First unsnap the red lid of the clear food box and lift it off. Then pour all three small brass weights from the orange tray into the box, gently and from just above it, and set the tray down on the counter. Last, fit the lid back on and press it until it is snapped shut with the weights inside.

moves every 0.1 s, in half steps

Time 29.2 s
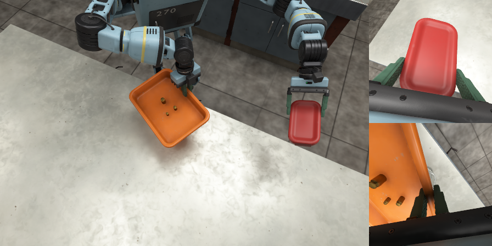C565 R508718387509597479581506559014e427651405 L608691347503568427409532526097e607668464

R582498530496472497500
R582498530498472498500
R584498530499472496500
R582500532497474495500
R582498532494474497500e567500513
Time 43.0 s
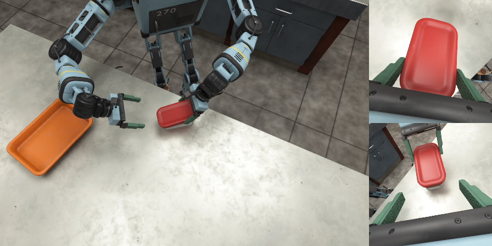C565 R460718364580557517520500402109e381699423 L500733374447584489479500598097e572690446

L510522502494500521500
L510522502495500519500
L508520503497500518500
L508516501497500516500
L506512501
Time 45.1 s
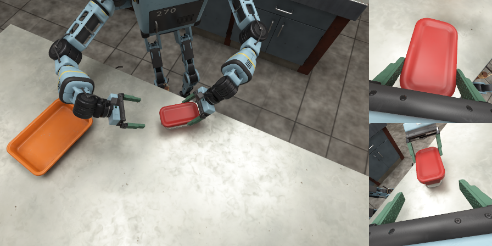C565 R460718364580557517520500402109e381699423 L504737374430570486479500598097e579700451

L498488500
L500496500
hold
hold
L500490500e506488499
L498480500
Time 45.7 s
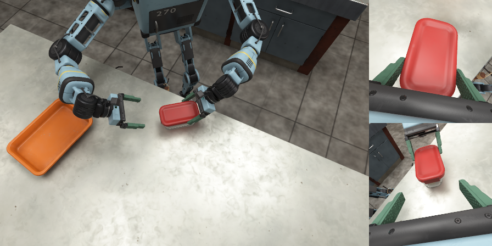C565 R460718364580557517520500402109e381699423 L503734374430570485479500598097e579698450

L498470500
L498468500
L500484500
L500506500
L500526500
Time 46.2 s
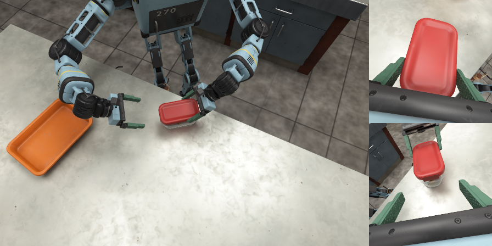C565 R460718364580557517520500402109e381699423 L503731374430570486480500598097e580696450

L500534500
L500532500
L500524500
L500520500
L500518502
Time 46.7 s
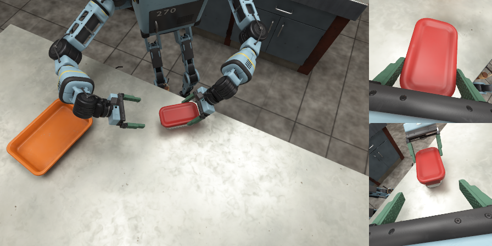C565 R460718364580557517520500402109e381699423 L503737374430570486479500598097e578700450

L500518502
L500520500
L500522500
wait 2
L500512500
L500500500500500498500
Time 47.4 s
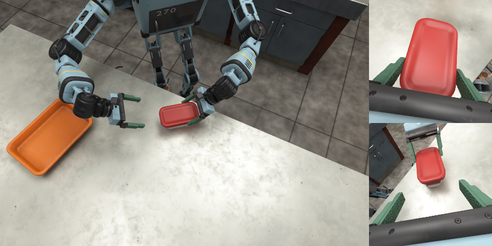C565 R460719364580557517520500402109e381699423 L503737374430570486479500598097e578700450

L496482499502500490500
L492464499503500482500
L484458497505500472500e470434473
L482468497508500465500
L485482495507500469500
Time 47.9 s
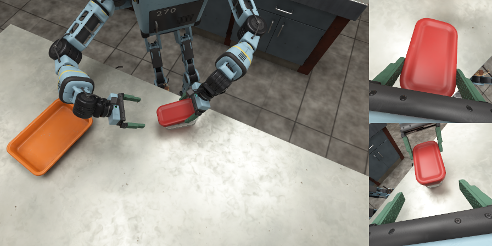C565 R460718364580557517520500402109e381699423 L500730374446583488479500598097e572687445

L492500499506500477500
L506506501
L516506503
L519506505
L517504505500500502500
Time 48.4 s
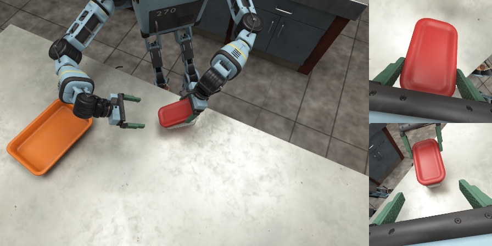C565 R460718364580557517520500402109e381699423 L502730374455589491479500598097e569685444

L514508502499500508500
L512516502498500514500
L512520502495500519500
L512522502494500521500
L510522504494500521500
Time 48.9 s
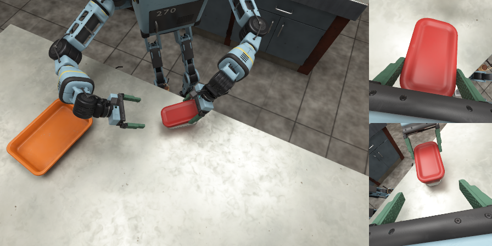C565 R460718364580557517520500402109e381699423 L505735375443581488479500598097e577692448

L508522503496500522500
L508520501497500520500
L508518501497500518500
L508512501
L504508501499500504500
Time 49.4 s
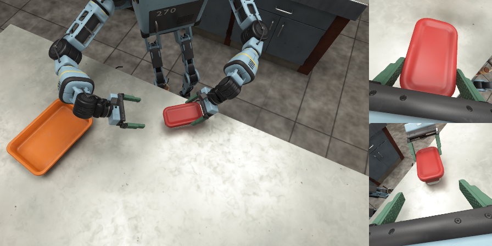C565 R460718364580557517520500402109e381699423 L507739375430570486479500598097e581701452

R500500500
hold
hold
L500510500e504494501
L500516500500500498500e502498500
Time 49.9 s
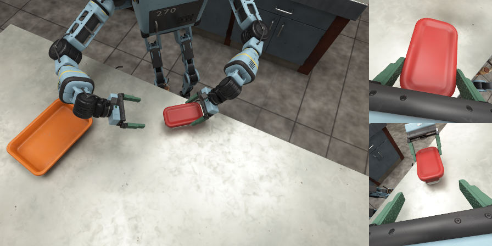C565 R460718364580557517520500402109e381699423 L507739375430570485479500598097e581701452

L502524500501500496500
L500530500501500494500
L500536500
L500540500501500494500
hold
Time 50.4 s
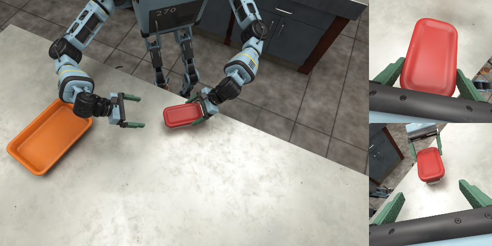C565 R460718365580557517520500402109e381699423 L507740375430570485479500598097e581700452

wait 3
L500546500
L500550500501500492500
hold
hold
L500548502
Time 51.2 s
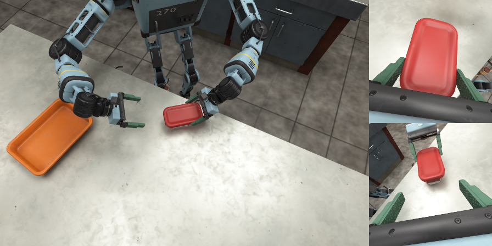C565 R460718365580557517520500402109e381699423 L507740375430570485479500598097e581701452

L500542502501500494500
L500530500501500496500
L500514500500500498500
L500500500
L500488500500500500500
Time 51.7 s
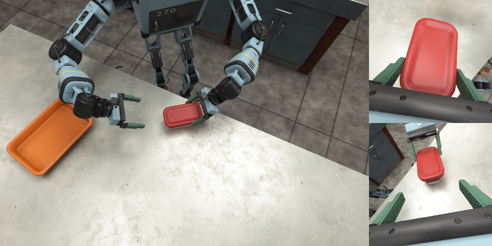C565 R460719364580557517520500402109e381699423 L507740375430570486479500598097e581701452

L500480500
L500478502
L500488502
L500496500
hold
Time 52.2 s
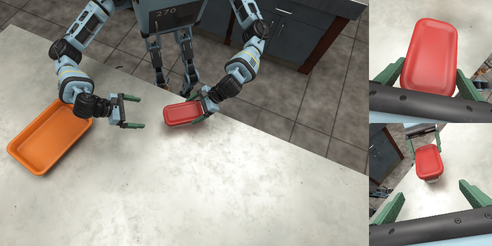C565 R460718364580557517520500402109e381699423 L507736375430570485479500598097e582699452

hold
L500506500
L500514500500500500513
L500518500
L500518502
L500512502
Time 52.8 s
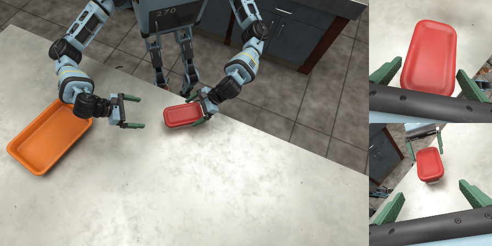C565 R460718364580557517520500402109e381699423 L507739375430570485479500598110e581701452

hold
L502500500
L506496501
R502502500 L516480503
R508506501 L527464507e527478507
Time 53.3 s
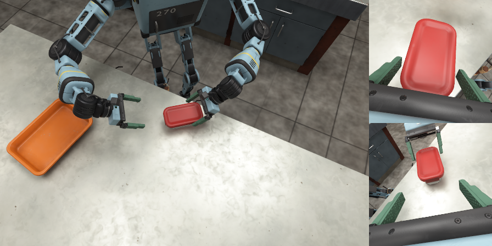C565 R460718364580557517520500402109e381699423 L509738376430570485479500598110e583700453

R519518505 L535448508e535472508
R533528508 L539436508e535470508
R541536509 L543424509e535464508
R543536509 L543412507e533458509
R545540509 L535426508e525464506
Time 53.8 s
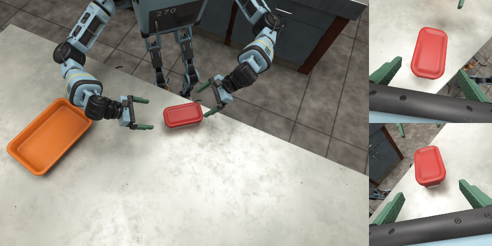C565 R468725366580557517520500402109e384703422 L519721378430570485479500598110e593691455

R545536509 L523446506e515474505
R535532508 L512472502e508486503
R524522504
R512512502
R504502501
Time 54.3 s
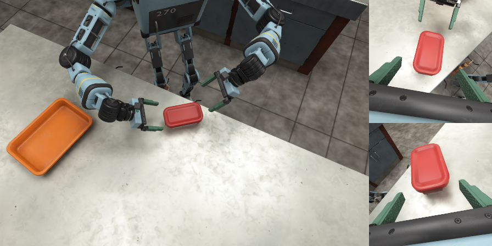C565 R477733368580557517520500402109e388707421 L523711378430570486479500598110e595687455

hold
hold
R508514501500498500500
R520528503
R533546508500496500500
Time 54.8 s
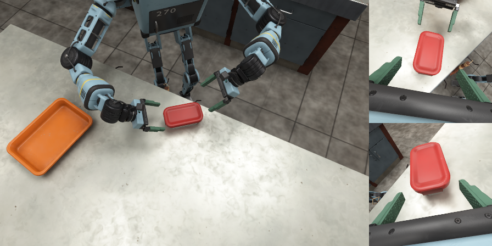C565 R479735368580557518521500402109e389708421 L523711378430570485479500598110e595687455

R541558511500494500500
R543558511500494500500
R539546510500496500500
R533534509
R529526507
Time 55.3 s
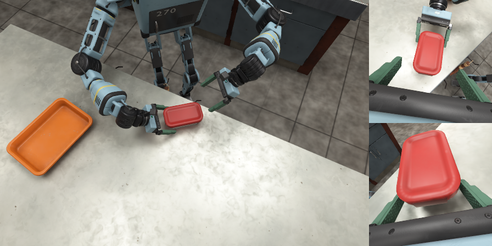C565 R490749371579557521526500403109e398715420 L523711378430570486479500598110e595687455

R521520506
R513514504
R506506503
R502502500
hold
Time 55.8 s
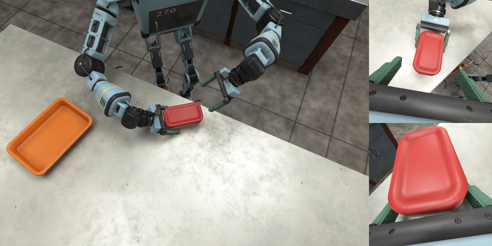C565 R493752372579557521526500403109e400716420 L523711378430570485479500598110e595687455

R500500500500500500460
R500498500500500500460
R500500500500500500460
R500500500500500500460
R500500500500500500490
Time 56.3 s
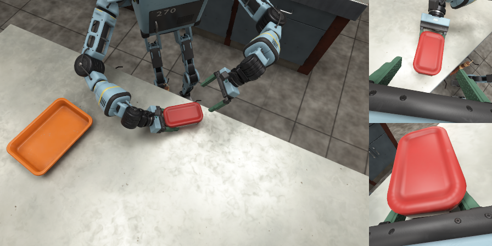C565 R493752372579557521526500403077e400716420 L523711378430570486479500598110e595687455

R500500500500500500490
R500500500500500500490
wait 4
R491500494500504500500
R482498489500510500500
R467496478500518500500
R456496472500524500500
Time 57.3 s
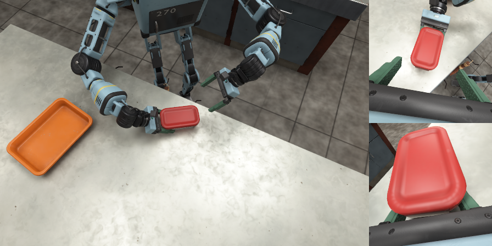C565 R488751368581558513516500401077e396716421 L523711378430570486479500598110e595687455

R447496467500528500500
R445496465500528500500
R443496462500530498500
R443498464500532498500
R443496464500532500500
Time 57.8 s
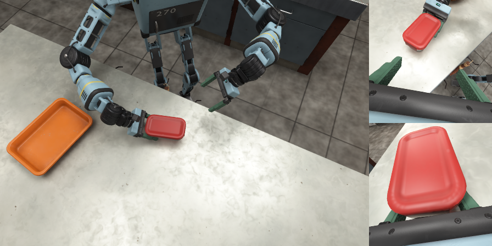C565 R474751360582557492490500401077e385713427 L523711378430570486479500598110e595687455

R445496463500530500500
R451498466498528500500
R458500473498524500500
R473500481500516500500
R486502490500508500500
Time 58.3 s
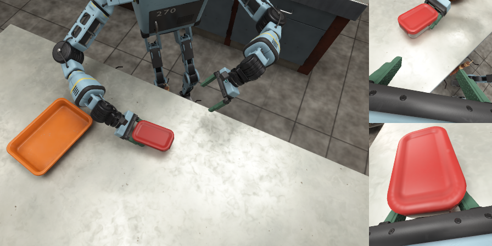C565 R462751351577557472466500406077e378710431 L523711378430570485479500598110e595687455

hold
hold
hold
R500498500500500500533
hold
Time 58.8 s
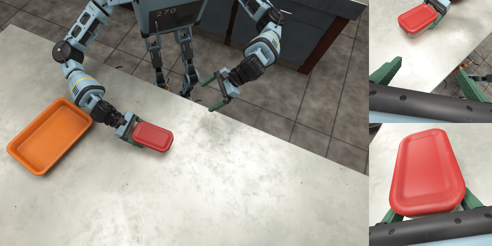C565 R462751351577557472466500406085e378709431 L523711378430570486479500598110e595687455

hold
hold
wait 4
R500500502
R498498502
R489488504
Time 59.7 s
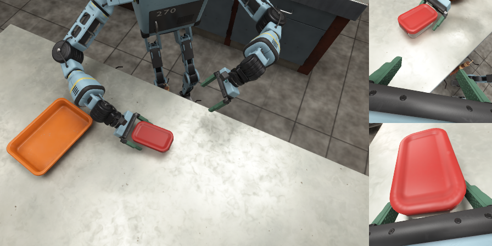C565 R461751351577558472466500406110e377709431 L523711378430570486479500598110e595687455

R476476508
R465462513
R461450514
R461438516
R461428516
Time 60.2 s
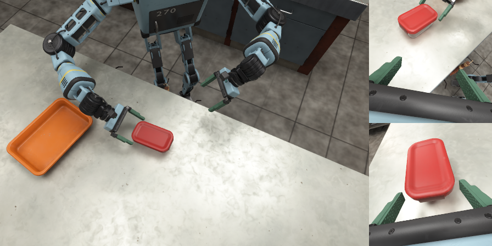C565 R452739354577558471465500406110e369701436 L523711378430570486479500598110e595687455

R465430513
R474444510
R485466508
R493486503
hold
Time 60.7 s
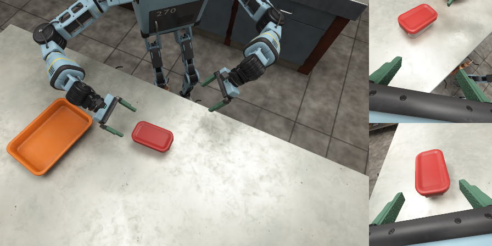C565 R446727357577557471465500406110e364694439 L523711378430570486479500598110e595687455

hold
hold
hold
hold
hold
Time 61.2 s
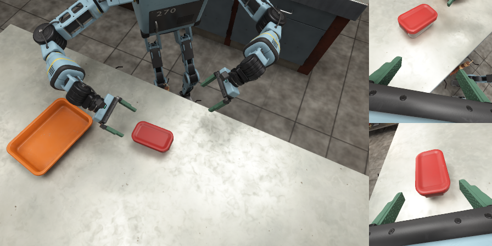C565 R446727357577557472465500406110e364694439 L523711378430570486479500598110e595687455

hold
hold
hold
hold
hold
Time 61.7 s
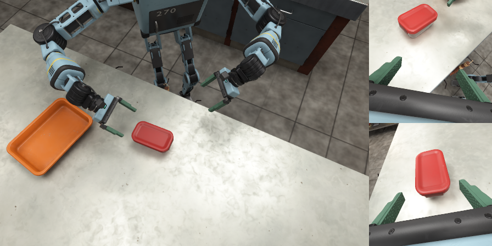C565 R446727357577557472465500406110e364694439 L523711378430570486479500598110e595687455

done
